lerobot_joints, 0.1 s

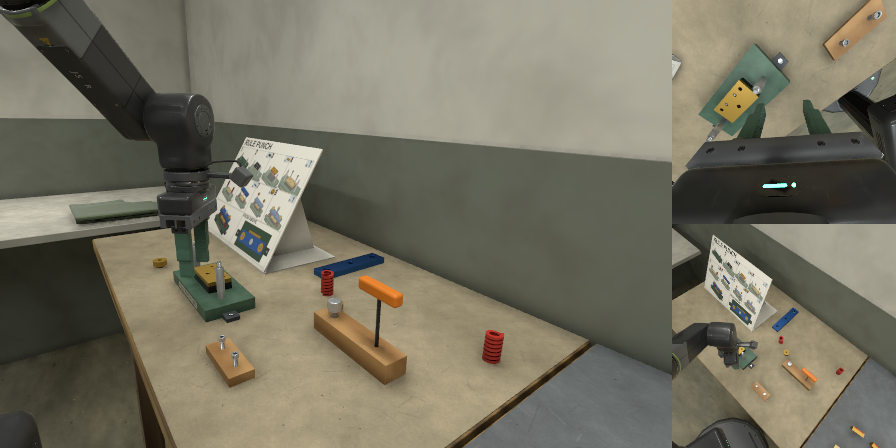R joints -54 30 101 0 48 79, 355 298 104, 0 1 -100, -43 -90 -1, 54. Torso joints 485. Base. Camera 330 -331 342, 38 88 -28, 92 -39 2
{"j1.pos": -54.2, "j2.pos": 30.3, "j3.pos": 100.9, "j4.pos": 0.1, "j5.pos": 48.4, "j6.pos": 79.4, "grip.pos": 49, "t1.pos": 485.2, "forward.pos": 0.0, "left.pos": 0.0, "turn_left.pos": 0.0}

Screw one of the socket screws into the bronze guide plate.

{"j1.pos": -50.5, "j2.pos": 26.9, "j3.pos": 105.7, "j4.pos": 0.0, "j5.pos": 47.3, "j6.pos": 50.9, "grip.pos": 49, "t1.pos": 485.2, "forward.pos": 0.0, "left.pos": -0.1, "turn_left.pos": 0.0}
